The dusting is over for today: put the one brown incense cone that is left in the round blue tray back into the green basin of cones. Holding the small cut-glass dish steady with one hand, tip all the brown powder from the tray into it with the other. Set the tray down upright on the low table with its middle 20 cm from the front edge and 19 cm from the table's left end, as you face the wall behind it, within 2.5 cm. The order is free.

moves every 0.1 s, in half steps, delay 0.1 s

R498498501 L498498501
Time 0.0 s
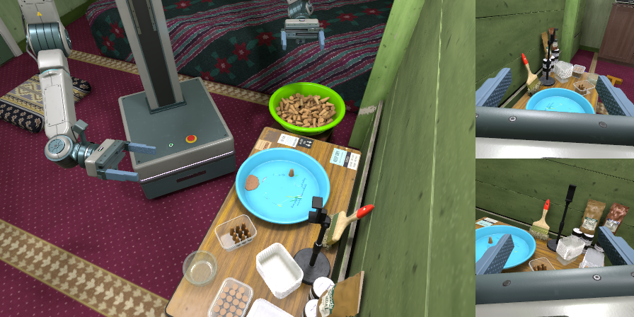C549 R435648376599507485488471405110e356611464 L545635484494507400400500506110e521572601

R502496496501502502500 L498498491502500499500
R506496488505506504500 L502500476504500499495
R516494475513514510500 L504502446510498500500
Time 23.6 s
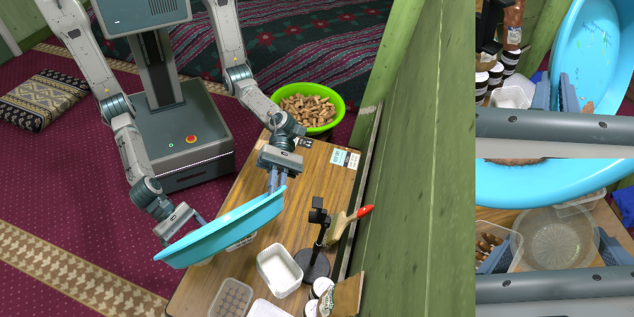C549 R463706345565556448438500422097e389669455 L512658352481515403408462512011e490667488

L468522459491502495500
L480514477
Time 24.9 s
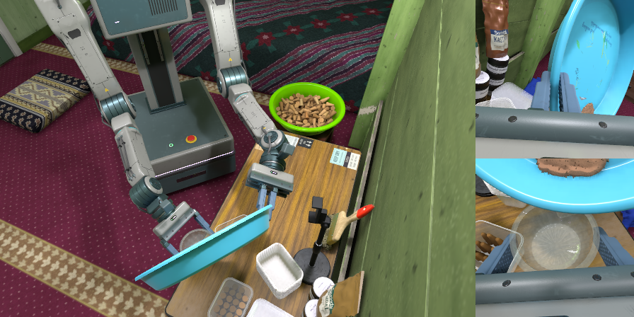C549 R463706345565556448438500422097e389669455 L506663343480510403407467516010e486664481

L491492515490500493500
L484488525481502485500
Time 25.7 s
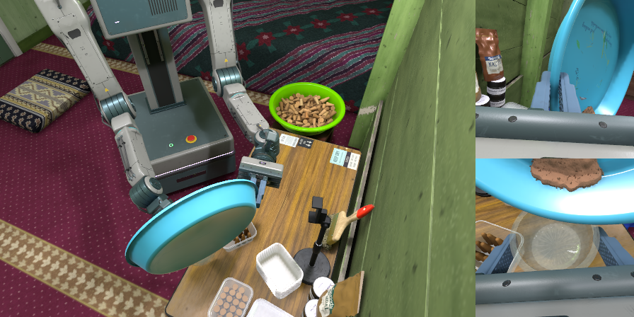C549 R463706345565556448438500422097e389669455 L500660351479492403403488522010e481669490

L478484540469500483500
L478488537472500484500
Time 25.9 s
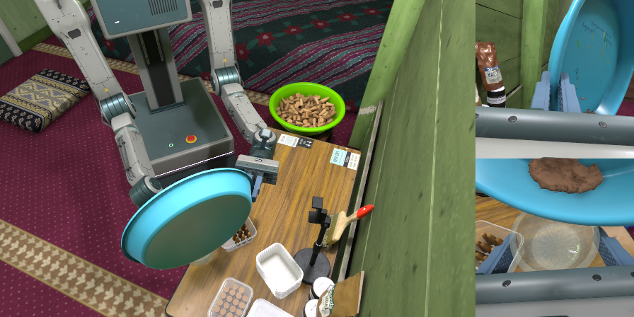C549 R463706345565556448438500422097e389669455 L498658356478482404403498523010e479671493

L478492534473500485500
L479492531475500487500
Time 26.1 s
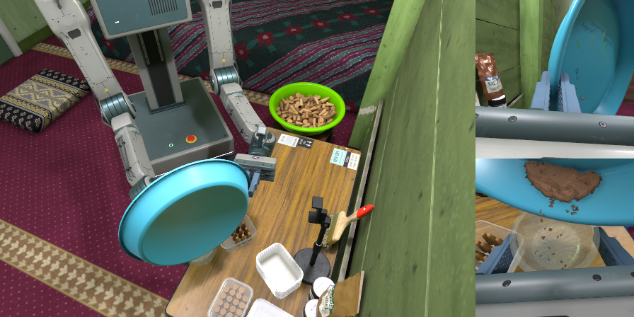C549 R463706345565556448438500422097e389669455 L496658359477476406403504523010e478672495

L482494532476500488500
L482494532477500487500
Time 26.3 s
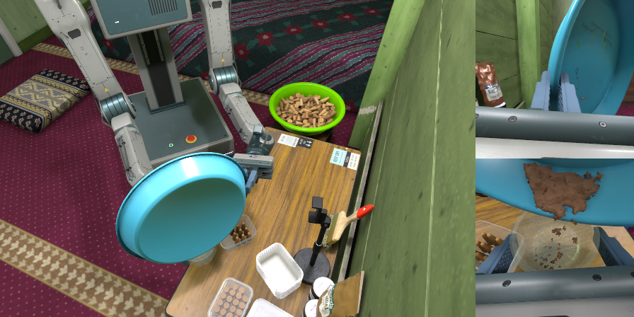C549 R463706345565556448438500422097e389669455 L494657361476470408403510522010e477673497

L483494531477500487500
L482492529477500487500
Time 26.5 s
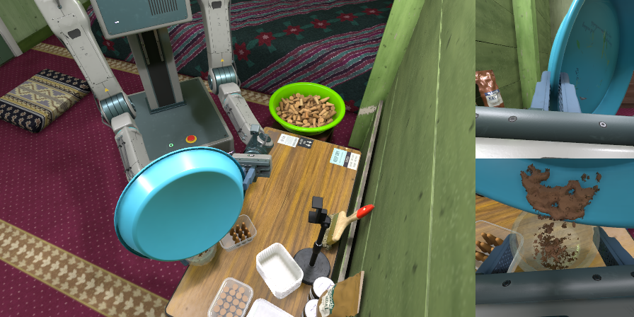C549 R463706345565556448438500422097e389669455 L493658364475465410403515521010e476673499

L482494529476500488500
L482494526476500488500
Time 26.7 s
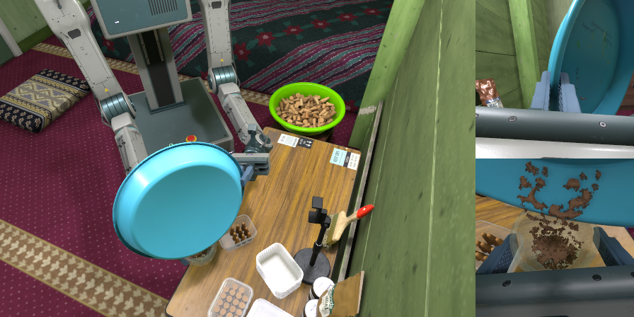C549 R463706345565556448438500422097e389669455 L492657366473462411404519520010e475674500

L484494525476500488500
L485494524479500489500
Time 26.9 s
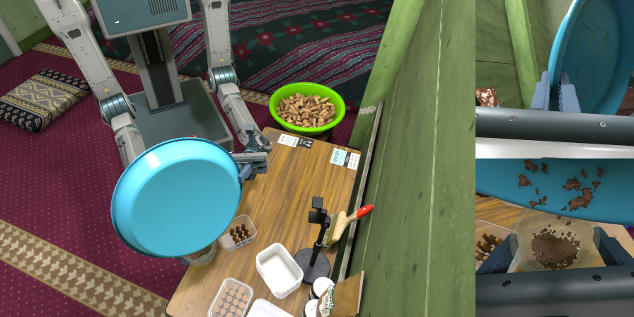C549 R463706345565556448438500422097e389669455 L490657368472457414405524519010e475674500

L485494524479500489500
L487496523481500489500
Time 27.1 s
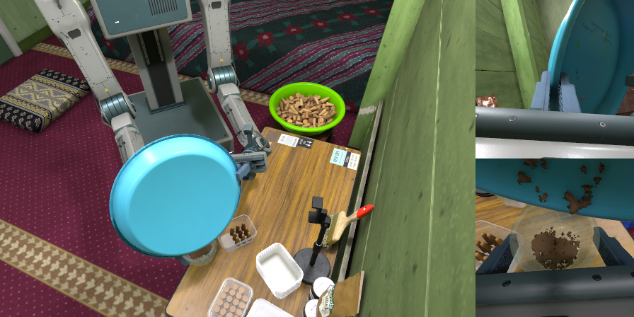C549 R463706345565556448438500422097e389669455 L489657370470453417406529517010e475674501

L487496520480500490500
L487496520483500491500
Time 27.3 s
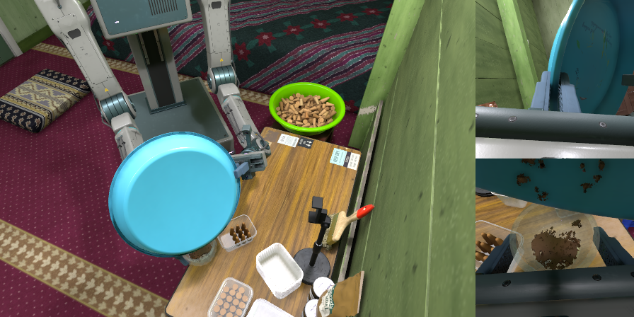C549 R463706345565556448438500422097e389669455 L488657372468449420407533515010e475674501

L487498523480500490500
L482500529479500489500
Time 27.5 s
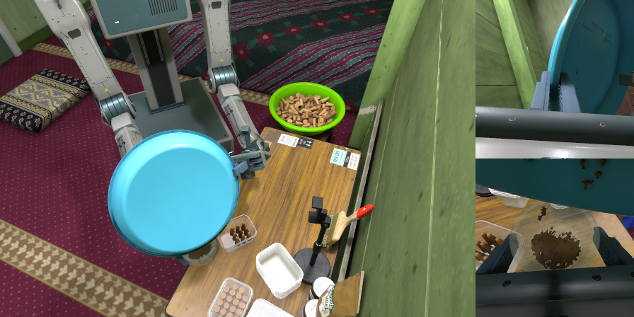C549 R463706345565556448438500422097e389669455 L487657374466445423408538513010e475674501

L478498534475500487500
L476488538472500484500
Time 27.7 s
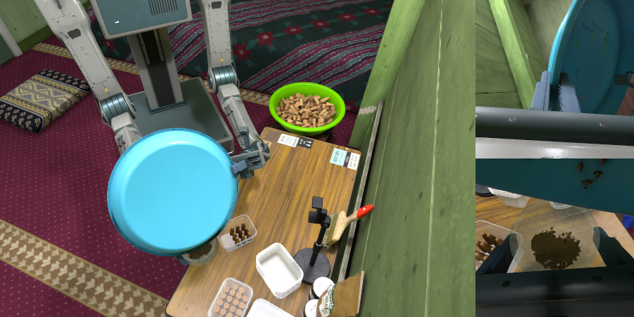C549 R463706345565556448438500422097e389669455 L486658376465443426410541511010e475674501

L476478538471500485500
L478472537471500485500
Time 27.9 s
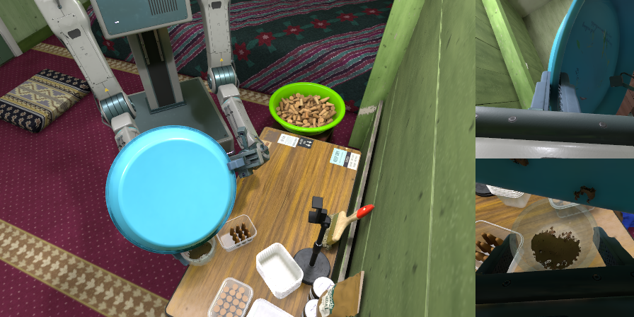C549 R463706345565556448438500422097e389669455 L484657379462439430412546508010e475674501

L478474534471500485500
L482480529475500487500
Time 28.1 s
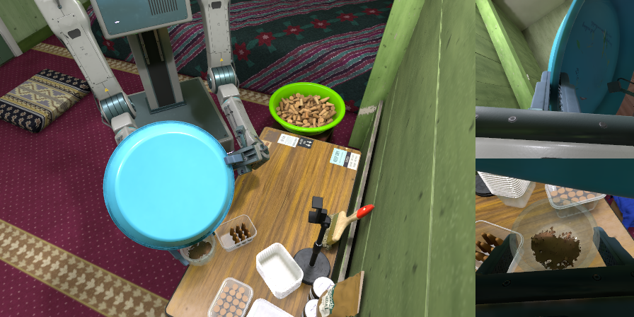C549 R463706345565556448438500422097e389669455 L481655383458435437415552503010e475674501

L487486523479500489500
L493490513
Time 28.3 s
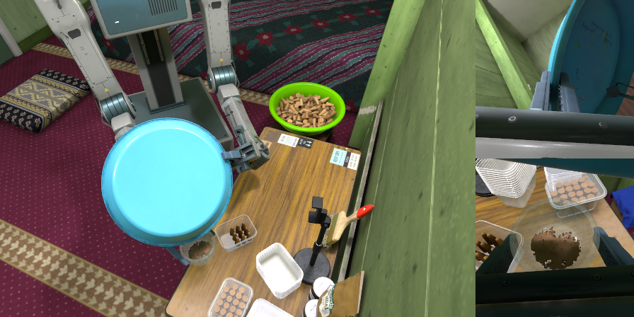C549 R463706345565556448438500422097e389669455 L480654385455432442417556499010e475674501

hold
hold
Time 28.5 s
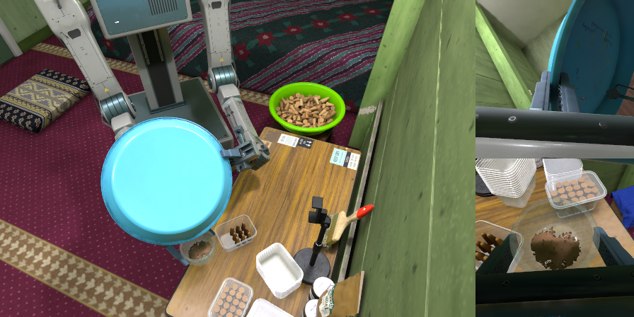C549 R463706345565556448438500422097e389669455 L479653386454431444418558497010e475674501

hold
L504494495504500505500
L510490487512500509500
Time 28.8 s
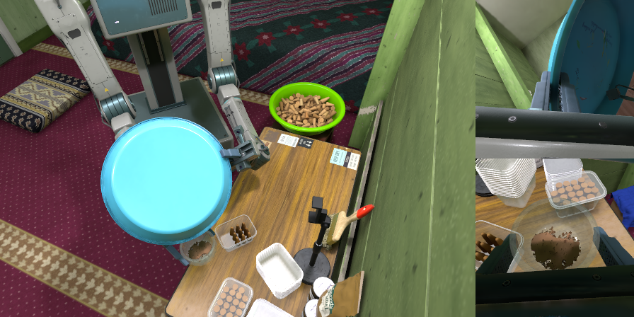C549 R463706345565556448438500422097e389669455 L479653386453431444419558497010e475674501

L519484473522500516500
L528480461531500521500
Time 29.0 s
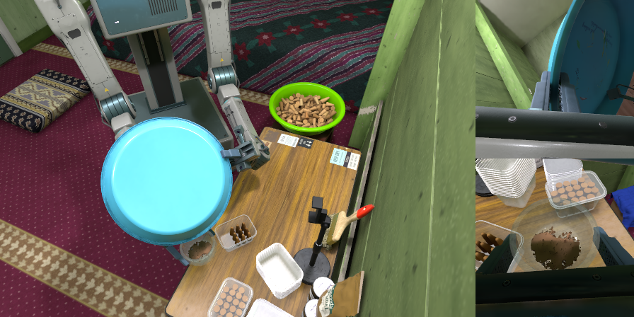C549 R463706345565556448438500422097e389669455 L480653385454432442418557499010e475674501

L532480453537500525500
L533478452538500526500
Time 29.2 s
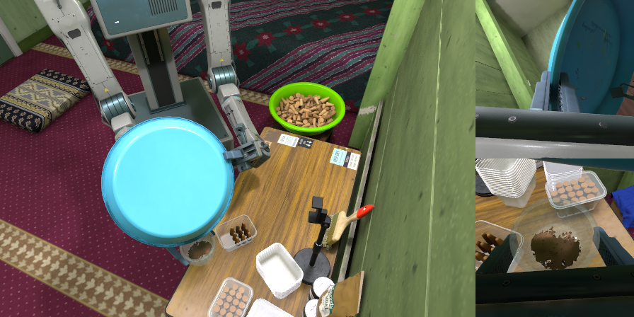C549 R463706345565556448438500422097e389669455 L482652382458435437415552503010e475674501

L533480452539500528500
L535480453539500528500
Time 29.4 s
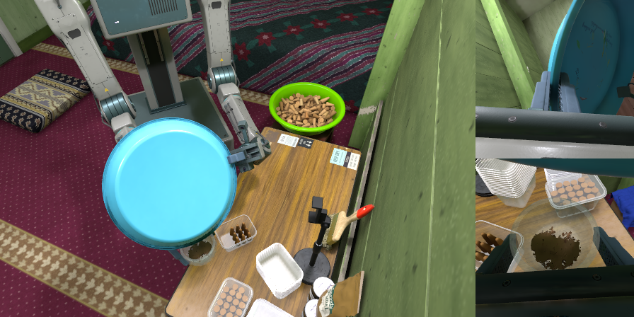C549 R463706345565556448438500422097e389669455 L484651379461439431412547508010e475674501

L540484457539500528500
L552488465538500526500
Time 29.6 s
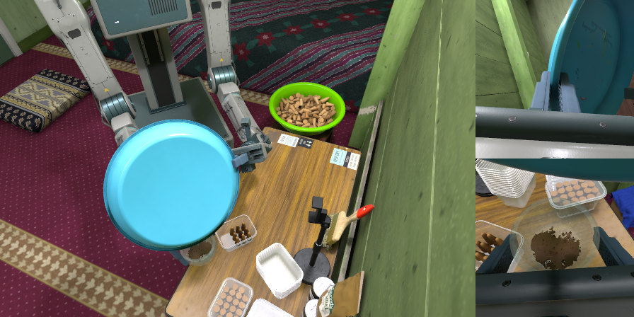C549 R463706345565556448438500422097e389669455 L488649373467447422408537514010e475674501

L573502487540500525500
L597518511540498525500
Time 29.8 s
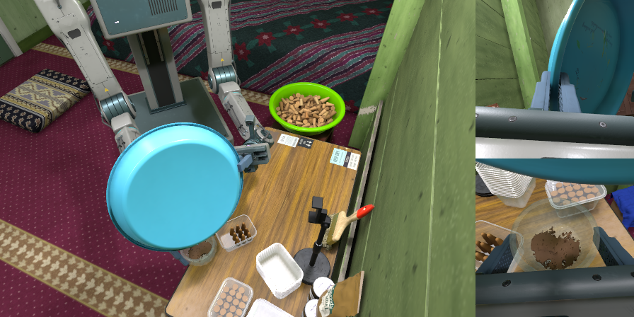C549 R463706345565556448438500422097e389669455 L492648370471454416406528518010e476674501

L609534540538498526500
L612542563536496528500
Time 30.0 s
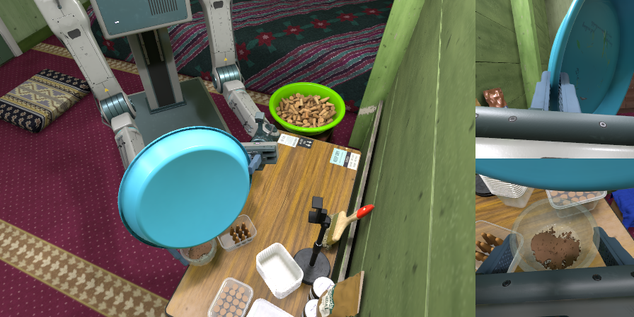C549 R463706345565556448438500422097e389669455 L499650369473463411404519521010e481674503

L605546578536496528500
L600548587536494528500
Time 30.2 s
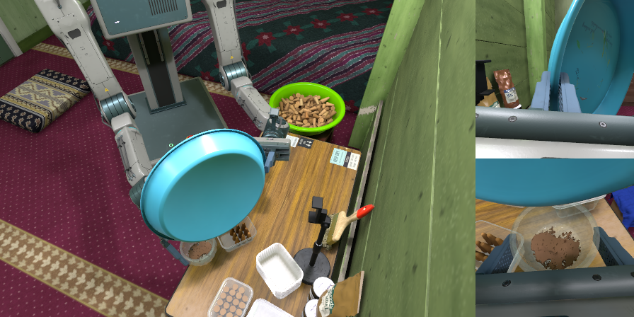C549 R463706345565556448438500422097e389669455 L507652372476469408403511521010e488675509

L597548590535494526500
L598550591535494526500
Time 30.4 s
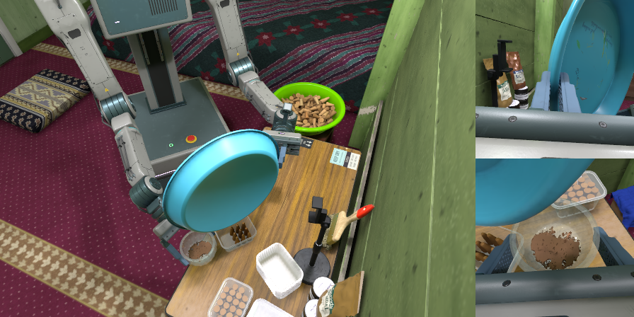C549 R463706345565556448438500422097e389669455 L518658381480481404402499520010e494676517

L598550591535494526500
L595552591535494526500
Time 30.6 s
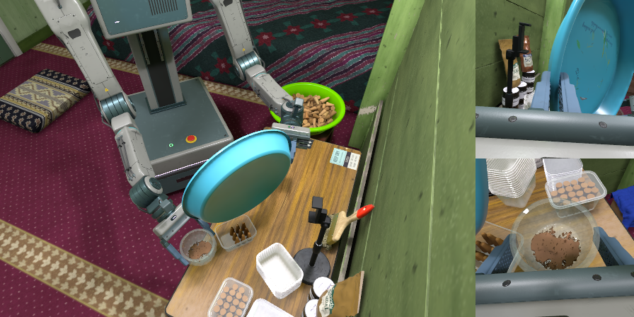C549 R463706345565556448438500422097e389669455 L526663389483490402402490518010e501675526

L588552588535494526500
L581556586536496528500
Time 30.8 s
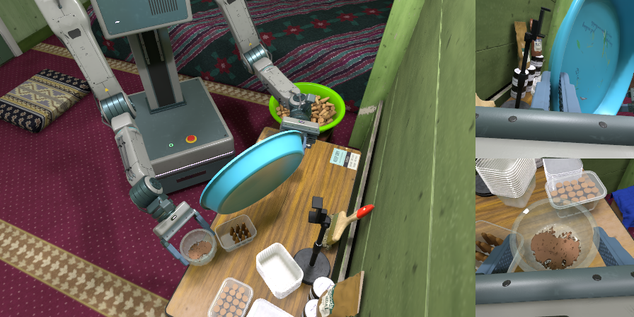C549 R463706345565556448438500422097e389669455 L533666395485497401403483516010e509672535

L573558585536496528500
L565560581536496528500
